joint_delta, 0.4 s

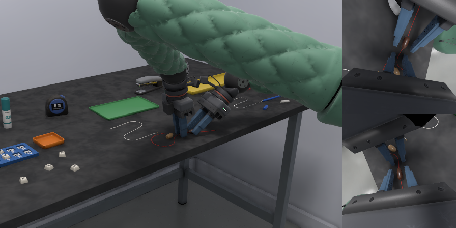R joints 71 25 -80 98 80 -49 169, 785 169 18, 13 69 -71, 98 -18 0, 31. L joints -65 142 45 101 114 -52 -46, 793 210 14, -1 -18 -98, -100 4 0, 20. Torso joints 583. Camera -244 968 573, 77 -53 -36, -56 -83 4

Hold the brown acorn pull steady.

R500500500500501499500476 L498501500499500502500480
